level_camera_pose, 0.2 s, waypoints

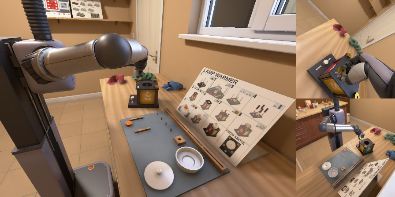R -54 282 752, 0 100 0, -9 0 100, 10, tips 13 23 104, 13 54 105, 5 38 53, -9 36 47. Base. Camera 458, 1 47 88, 100 -2 0
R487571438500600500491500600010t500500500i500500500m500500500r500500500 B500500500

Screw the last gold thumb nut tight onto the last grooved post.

R487571438500600499491501600000t501519493i503482494
